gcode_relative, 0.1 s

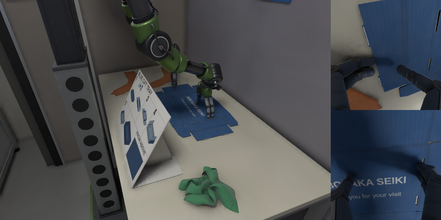R 466 -66 16, 0 -1 -100, 0 -100 1, 126, tips 0 -73 145, 12 71 146, -12 72 145. L 416 260 7, -7 -26 -96, -27 -92 27, 40, tips 0 29 129, 12 -28 130, -12 -28 130. Base. Camera -3 -937 625, 24 81 -53, 95 -30 -4

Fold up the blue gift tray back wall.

T1 G91 G1 X0.0 Y0.0 Z0.0 A0.0 B0.0 C0.0 S123.7
T2 G91 G1 X0.2 Y-1.7 Z0.0 A0.0 B0.0 C0.0 S40.0
